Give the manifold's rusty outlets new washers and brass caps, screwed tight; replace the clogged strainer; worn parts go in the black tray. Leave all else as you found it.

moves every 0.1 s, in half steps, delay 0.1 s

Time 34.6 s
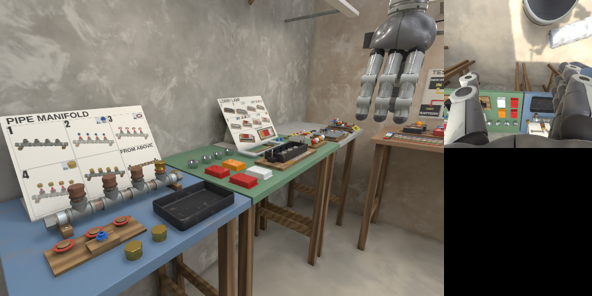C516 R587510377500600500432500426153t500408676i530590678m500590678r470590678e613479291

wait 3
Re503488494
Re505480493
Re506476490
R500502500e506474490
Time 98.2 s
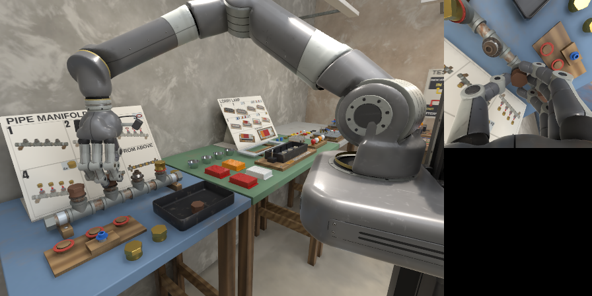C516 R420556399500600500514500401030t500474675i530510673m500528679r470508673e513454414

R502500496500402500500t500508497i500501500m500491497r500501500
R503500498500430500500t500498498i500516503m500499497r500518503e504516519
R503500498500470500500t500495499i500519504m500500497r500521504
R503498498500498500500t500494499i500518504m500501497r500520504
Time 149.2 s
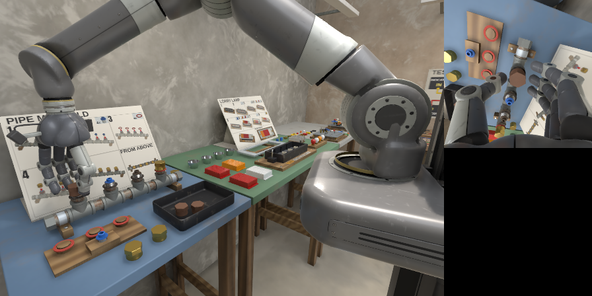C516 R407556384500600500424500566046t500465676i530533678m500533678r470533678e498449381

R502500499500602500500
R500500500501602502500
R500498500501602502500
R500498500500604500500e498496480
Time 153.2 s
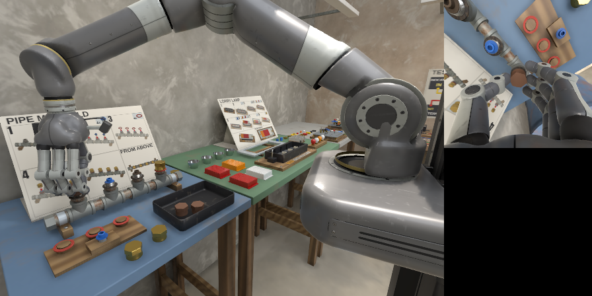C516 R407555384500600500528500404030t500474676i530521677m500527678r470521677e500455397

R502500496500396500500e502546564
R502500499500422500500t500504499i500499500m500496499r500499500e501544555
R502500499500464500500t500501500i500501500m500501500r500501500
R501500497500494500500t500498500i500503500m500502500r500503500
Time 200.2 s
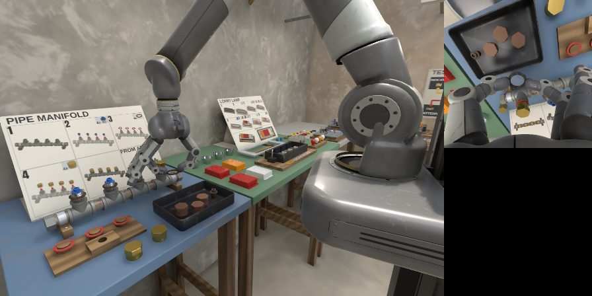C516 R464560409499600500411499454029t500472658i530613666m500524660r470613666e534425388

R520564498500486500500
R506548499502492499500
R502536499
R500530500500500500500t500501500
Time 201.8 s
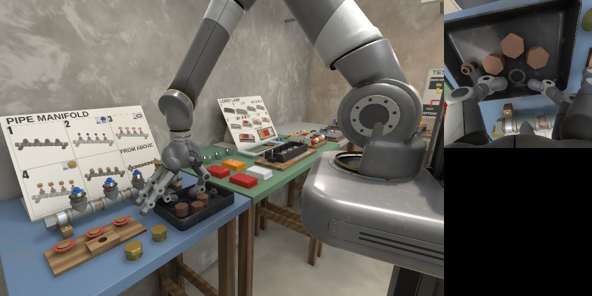C516 R469578408500600500417500444038t500468658i530624657m500529660r470624658e527430393

R500496500
R500480500
R499464498500498500500
R486462487500486500500
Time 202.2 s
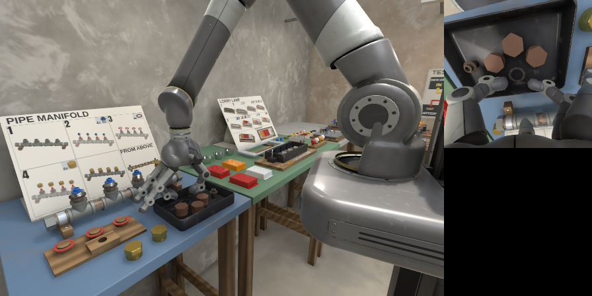C516 R469574408500600500417500444037t500469658i530624657m500529660r470625657e530428392

R466470473500474500500t500499500m500501500
R443478452499468498500
R424482435499468498500
R414486425500472500500
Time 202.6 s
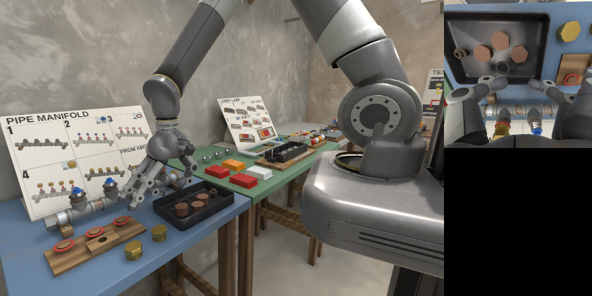C516 R460569400500600500430500429038t500468658i530624657m500529660r470625657e529428390

R410490422500472500500
R410494422500472500500
R410496422501474502500
R414500425501472502500
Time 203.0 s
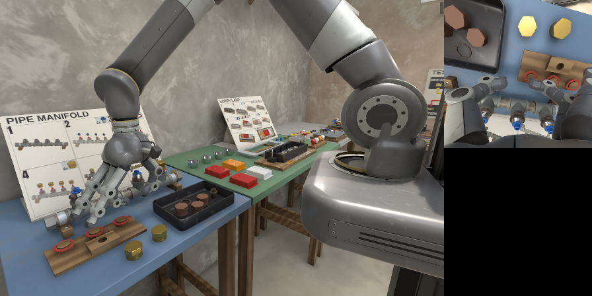C516 R437567381500600500449500414039t500468658i530624657m500530660r470625657e514436386

R421504434498470501500
R441510453498470501500
R464512470499472503500
R484508484501484502500
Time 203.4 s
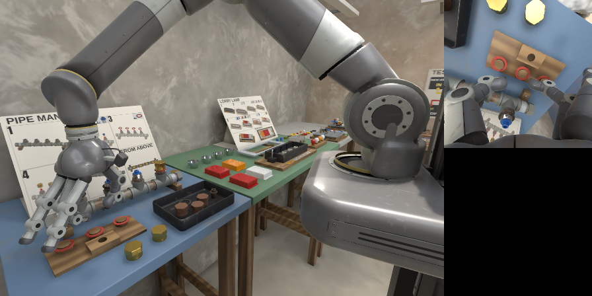C516 R425568370501600500467500406039t500468658i530624657m500530660r470625657e505442384

R495502496501496502500
hold
hold
R500516500
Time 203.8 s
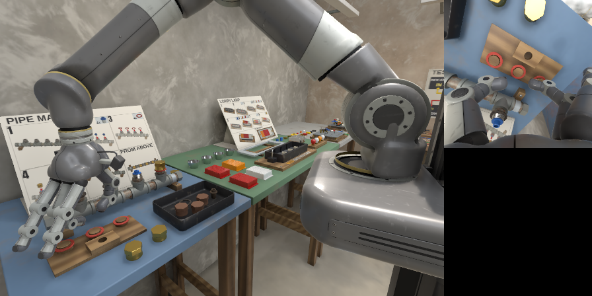C516 R423569369500600500471500404039t500468658i530624657m500530660r470625657e503444383

R499532498
R499536498
R500532500
R500526500
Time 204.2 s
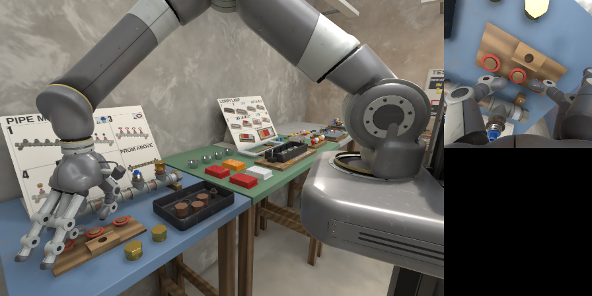C516 R423575369500600500471500404039t500468658i530624657m500530660r470625657e501446383

R500522500
R500512500
hold
hold
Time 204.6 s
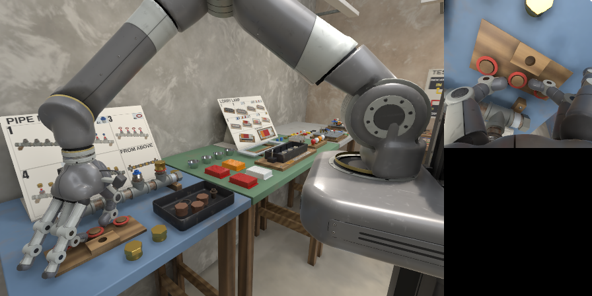C516 R423579369500600500471500404039t500468658i530624657m500530660r470625657e499449384

Rt500505500m500495500
Rt500506500
Rm500495500
Rm500495500
Rt500499499m500498499
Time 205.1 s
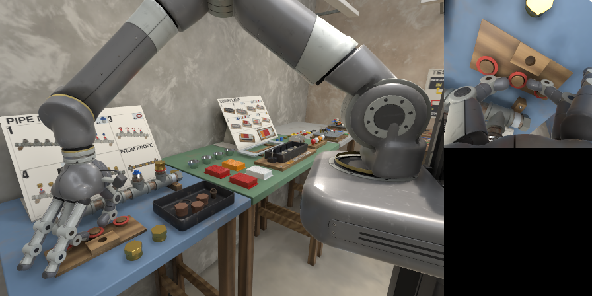C516 R423579369500600500471500404030t500472658i530624657m500526661r470625657e499448384

Ri500496504m500497499r500495504
Ri500495505r500494505
R501498502t500501499i500493506m500497499r500494505
R501496502i500496503r500495504
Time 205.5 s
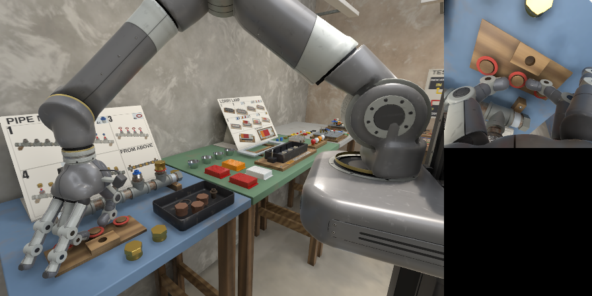C516 R423579369500600500471500404030t500471658i530621660m500524660r470620660e499448384

R500494500r500495504
R500490500i500497502r500495504
R500484500i500496503
R500480500t500502499
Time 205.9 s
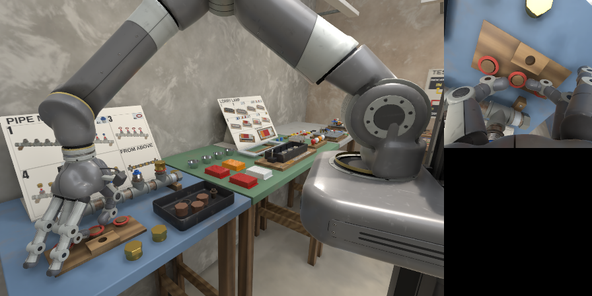C516 R423578369500600500471500404030t500471658i530617663m500524660r470615664e500448384

R502486499
hold
hold
hold
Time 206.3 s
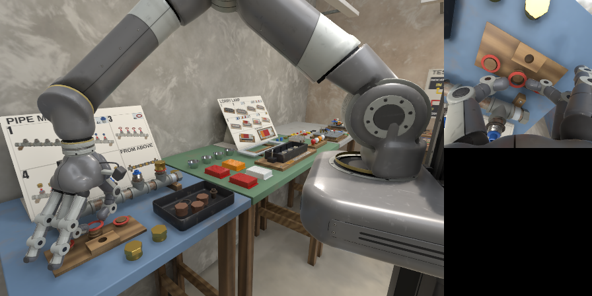C516 R423575369500600500471500404030t500471658i530614666m500524660r470613666e501446383

R498486501500504500500
R499468503500512500500
R503448514500524500500
R509436527499536498500
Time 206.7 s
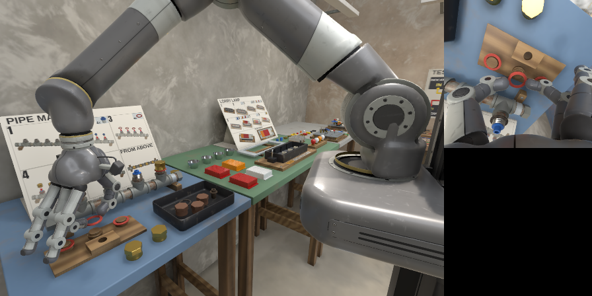C516 R423570369500600500465500406030t500471658i530614666m500524660r470613666e503445383

R513430550499544498500
R515434572500550500500
R520448588500554500500
R522464596499552498500
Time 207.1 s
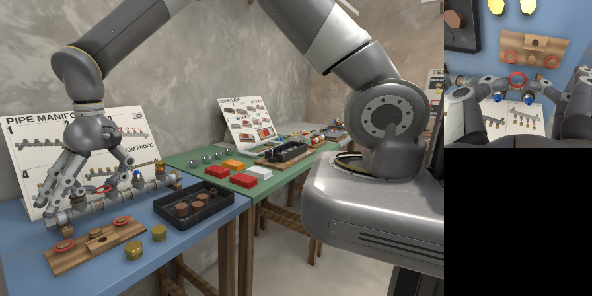C516 R426555382499600500434500424030t500471658i530614666m500524660r470613666e511437383

R522480600499552498500
R523490602500554500500
R521502594500558500500
R518514580502558499500e502508524
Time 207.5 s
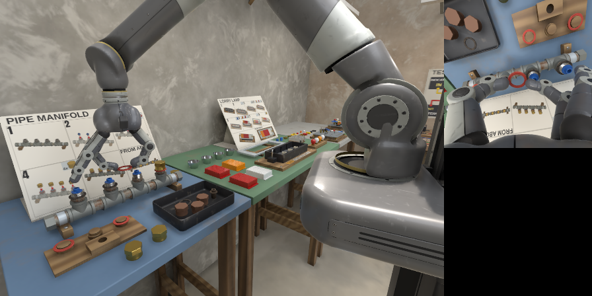C516 R432552406499600500407499463030t500471658i530614666m500524660r470613666e517435389

R511524551502550499500e494510517
R506526527500538500500
R502516508500520500500
hold
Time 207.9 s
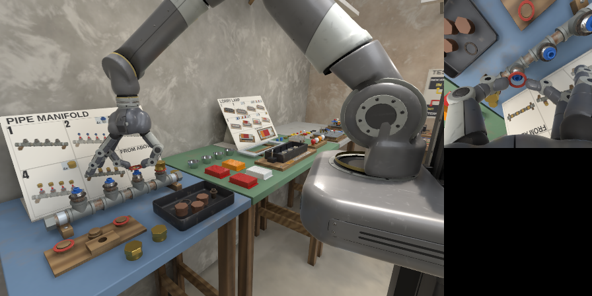C516 R433556414500600500400500491030t500471658i530614666m500524660r470613666e516436391

hold
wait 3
R499500498
hold
hold
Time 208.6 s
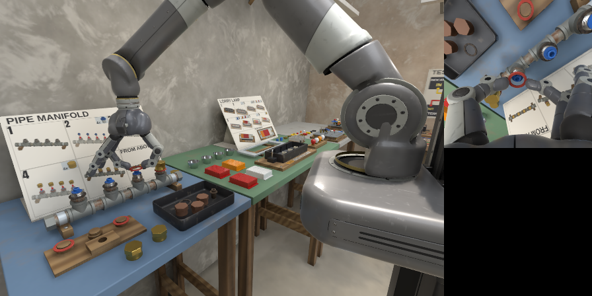C516 R433557413500600500400500491030t500471658i530614666m500524660r470613666e515437391

hold
R501508502
R501518502
R499522503
R499518503
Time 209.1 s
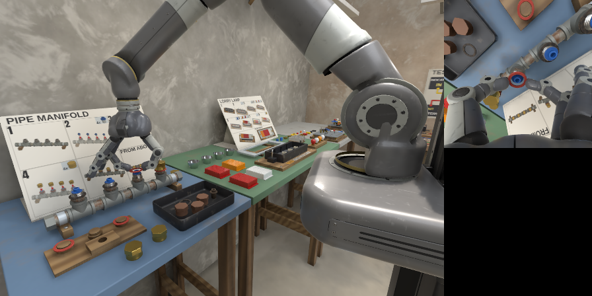C516 R433559414500600500400500491030t500471658i530614666m500524660r470613666e514437392

R500510500
hold
hold
R500498500
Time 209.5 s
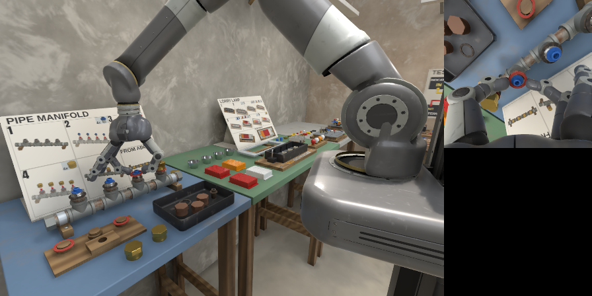C516 R433561414500600500400500491030t500472657i530614666m500525660r470613666e513438392

R500490500
R500486500
R500486500
R500490500
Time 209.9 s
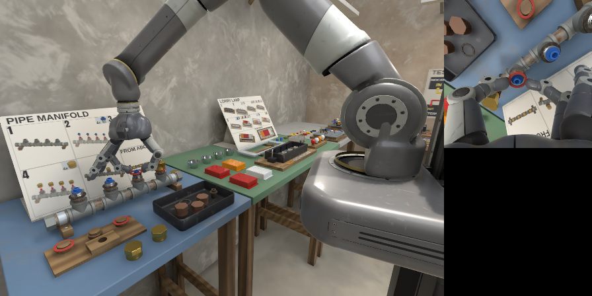C516 R433559414500600500400500491030t500472657i530614666m500524660r470613666e514438392

R500496500
hold
hold
R500506500
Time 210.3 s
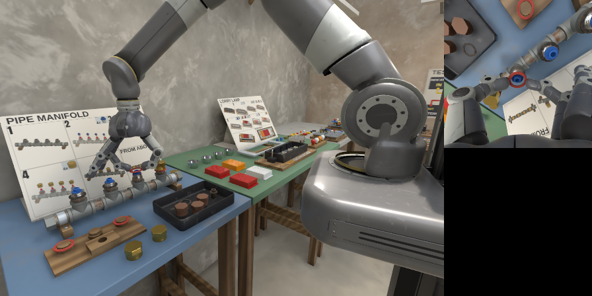C516 R433558414500600500400500491030t500472657i530614666m500524660r470613666e515437391

R501514502
R501516502
R500512500
R500508500
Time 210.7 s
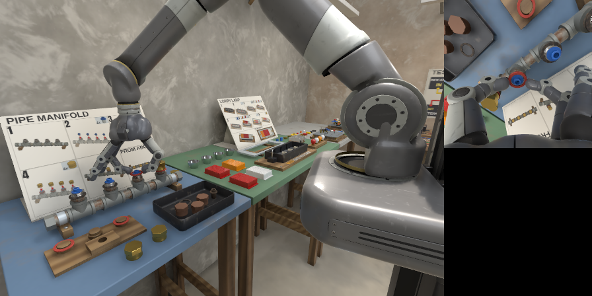C516 R433561414500600500400500491030t500472657i530614666m500524660r470613666e514438392

hold
R500500500
hold
hold
R500506500
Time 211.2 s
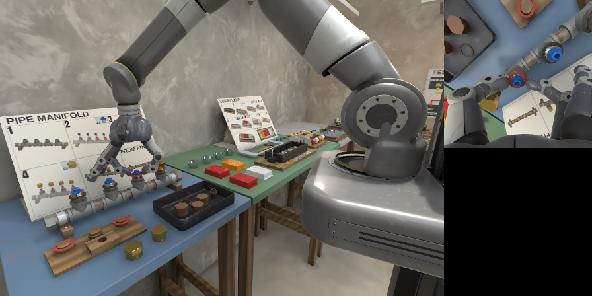C516 R433561414500600500400500491030t500472657i530614666m500524660r470613666e513438392

R500512500t500501501
R500510500t500501500m500499499
R500504500t500499500m500501500
Rt500498499m500503500
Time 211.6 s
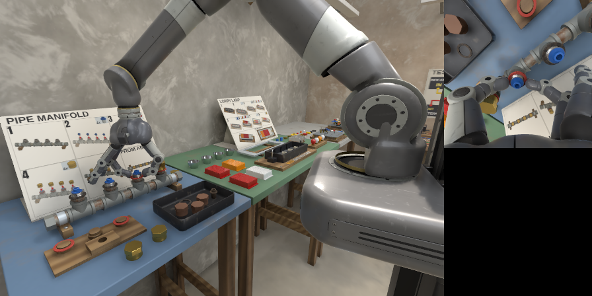C516 R433563414500600500400500491030t500472658i530614666m500524660r470613666e513439393

Rt500496499m500504500
Rt500497500i500503498m500505500r500503498
Ri500507495r500507495
Ri500508493r500508493
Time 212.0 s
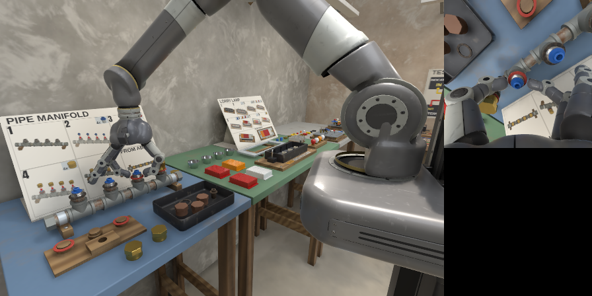C516 R433563414500600500400500491037t500469657i530615665m500529660r470615665e513439393

Rt500499501i500507494r500507494
Rr500505496
Ri500505496
hold
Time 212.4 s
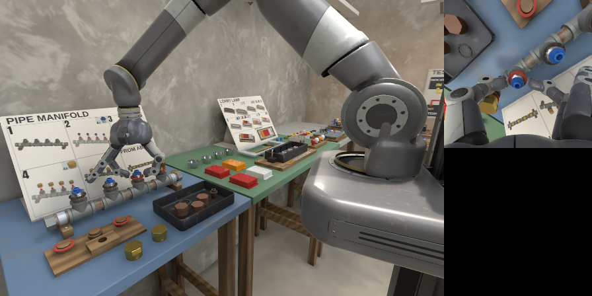C516 R433563414500600500400500491039t500468658i530620661m500530660r470624658e513439393

Ri500504496
hold
Rr500500499
R500498500
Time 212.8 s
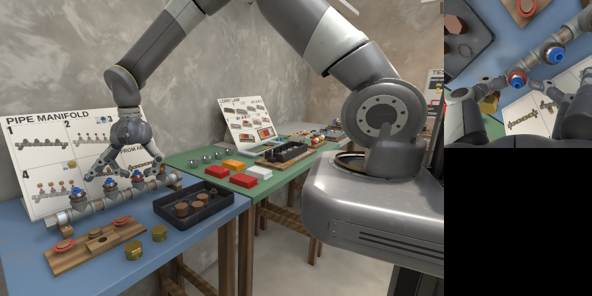C516 R433563414500600500400500491040t500467658i530624657m500530660r470624658e513439393

R500484500r500501499
R500468500
R498460497
R491460489
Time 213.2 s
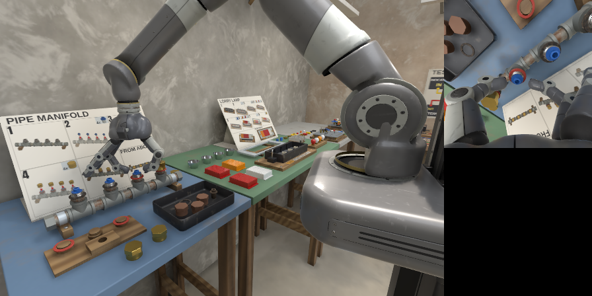C516 R433559414500600500400500491040t500467658i530625657m500530660r470625656e514438392

R475464473
R461470455500498500500
R453480446
R455492445
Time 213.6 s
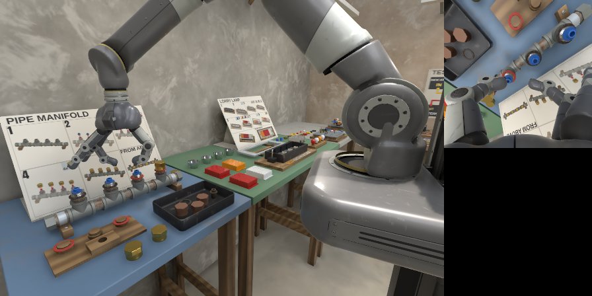C516 R426551405500600500400500491040t500467658i530625657m500530660r470625657e512437387

R465506458
R479514475
R491510492
hold
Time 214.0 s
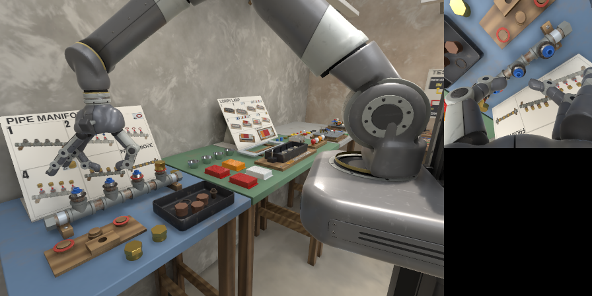C516 R420552399500600500400500491040t500467658i530625657m500530660r470625657e508440385

hold
hold
R500518500
R499534498
R499540498
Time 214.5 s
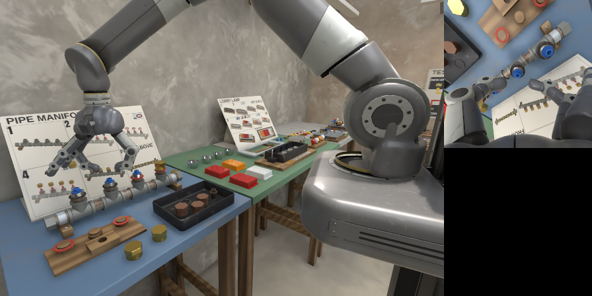C516 R420555399500600500400500491040t500467658i530625657m500530660r470625657e507441386

R498534501
R501528502
R500522500
R500512500
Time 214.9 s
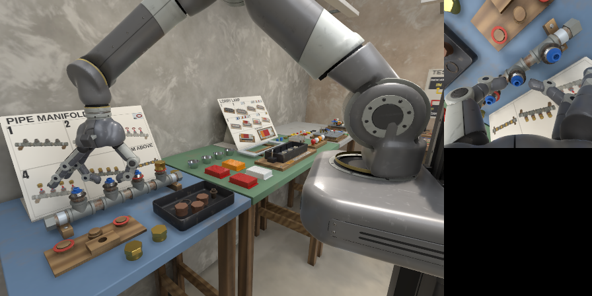C516 R420561399500600500400500491040t500467658i530625657m500530660r470625657e505443386

R500504500
hold
Rt500505500m500496500
Rt500506500m500495500
Rm500495500
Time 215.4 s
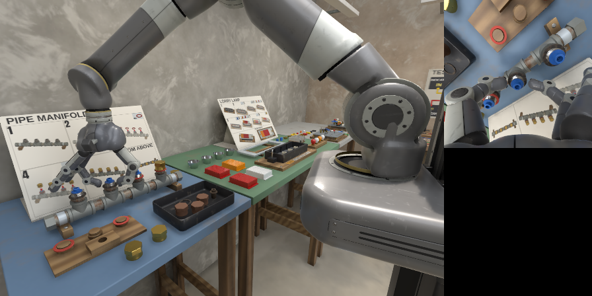C516 R420563399500600500400500490036t500469658i530625657m500528660r470625657e504444387

Rm500495500
Rt500503500m500495500
Rt500499499i500499501m500498499r500498502
R500500500i500495505r500494505
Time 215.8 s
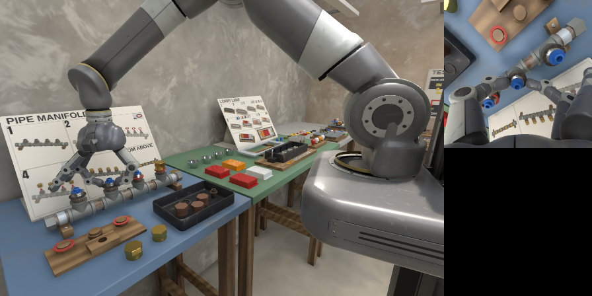C516 R420563399500600500400500491029t500472659i530625657m500525661r470625657e505444387

R500498500i500494505r500493506
R500496500t500502499i500493506m500497499r500494505
R500492500i500496503r500494504
R500490500i500495503r500495503
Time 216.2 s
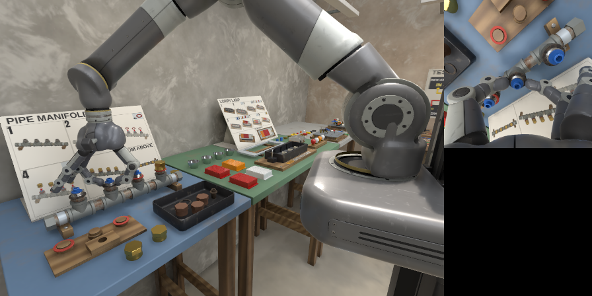C516 R420563399500600500400500491029t500471657i530619662m500524660r470619662e505444387

R500484500i500496503r500496503
R500480500i500497502
R500476500
R500478500i500499501
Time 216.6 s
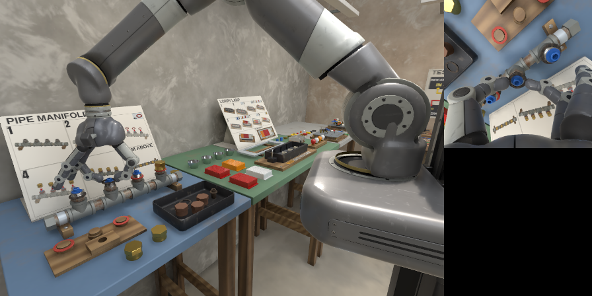C516 R420559399500600500400500491029t500472658i530614665m500524660r470614666e506442386

R500486500
hold
hold
hold
R511488503500484500500
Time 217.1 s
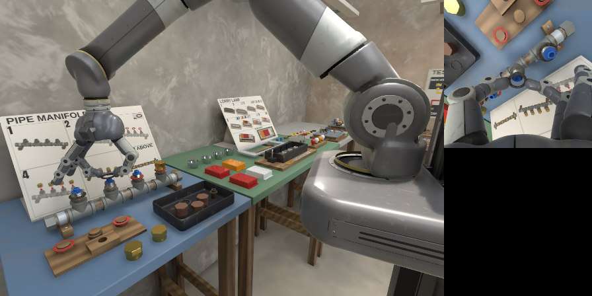C516 R420556399500600500400500490029t500472658i530613666m500524660r470613666e507441386

R529476507500466500500
R560474512500456500500
R588484517500452500500
R608496519500452500500
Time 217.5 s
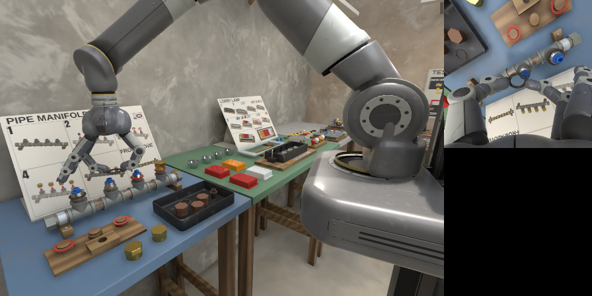C516 R427553400500600500405500469029t500472658i530613666m500524660r470613666e513436387

R616508522499456498500
R616524522499466498500
R610540520501480497500
R597560516501492497500
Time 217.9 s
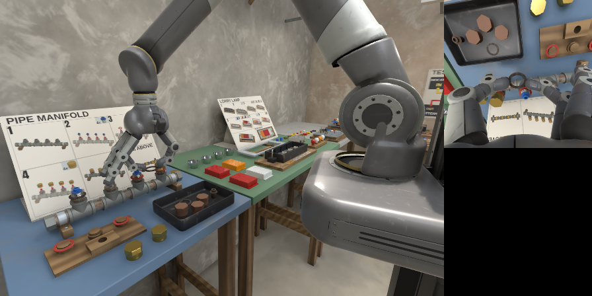C516 R451554404499600500420499440029t500472658i530613666m500524660r470613666e530427388

R579574513
R549572509
R522562506
R507550501
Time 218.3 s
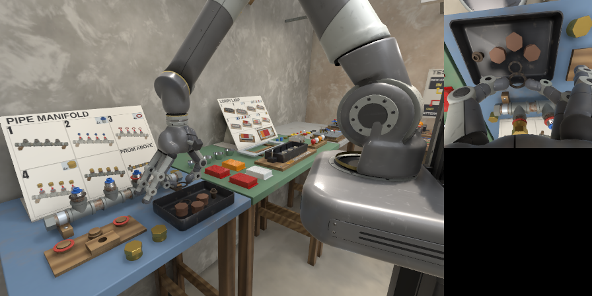C516 R468569407500600500422500437029t500472658i530613666m500524660r470613666e532426390

R500538500500500500500t500501500
R500520500m500499500
Rt500499500m500501500
Rt500498500m500503500
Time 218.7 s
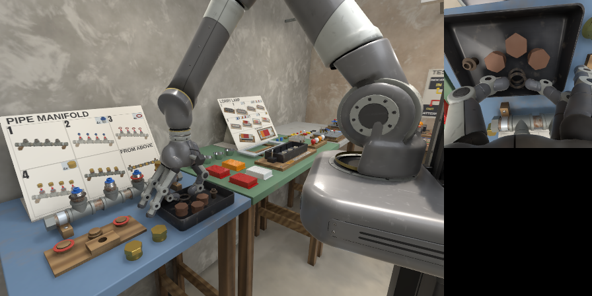C516 R469578408500600500422500437029t500472658i530613666m500524660r470613666e527430394

Rt500496500m500504500
Rt500497500i500505497m500505500r500505497
Ri500508494m500503500r500508494
Ri500509493r500508493
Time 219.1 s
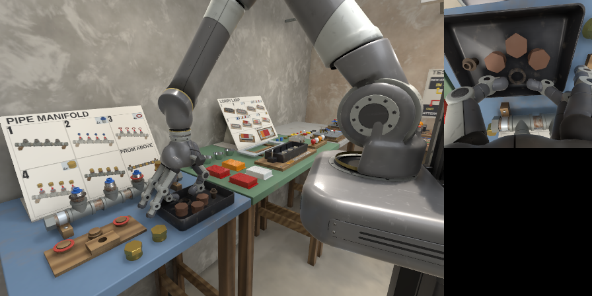C516 R469577408500600500422500437036t500469658i530616665m500528660r470616664e527430394

Ri500506494r500506494
Ri500504496r500504496
Ri500503497r500503497
Rr500502499
